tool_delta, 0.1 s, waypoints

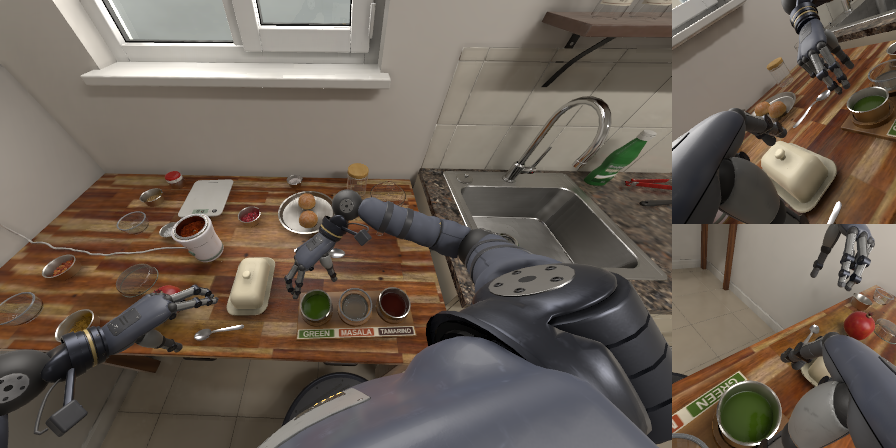R -55 543 250, 3 94 -34, -90 -13 -43, 94, tips 15 -8 124, 24 101 126, 7 101 125, -10 40 66, -21 39 59. L -301 498 145, 30 93 21, -49 34 -80, 95, tips 15 8 124, 24 -102 125, 6 -102 125, -10 -40 66, -21 -39 60. Base. Head -28 50. Camera 670, 0 77 64, 100 0 0

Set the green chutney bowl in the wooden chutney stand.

R507492446488491517501t500501500i500501500m500500500r500501499l500500500 L501500500500501499499t500500500i500500500m500500500r500500500l500500500 B500500500 E501500
